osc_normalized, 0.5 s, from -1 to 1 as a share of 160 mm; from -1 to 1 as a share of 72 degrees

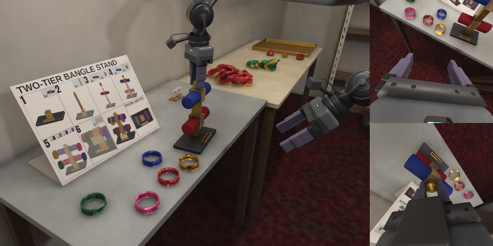R 509 7 220, 0 0 -100, 2 100 0, 29. L 431 321 162, 56 -45 -69, -64 -77 -1, 88. Base. Camera 960 745 532, -42 -77 -47, -88 48 1

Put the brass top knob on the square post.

[-0.001, 0.000, -0.001, 0.006, 0.005, -0.808, 1.00, 0.000, 0.000, 0.000, 0.000, 0.000, 0.000, -0.87, 0.000, 0.000, 0.000]
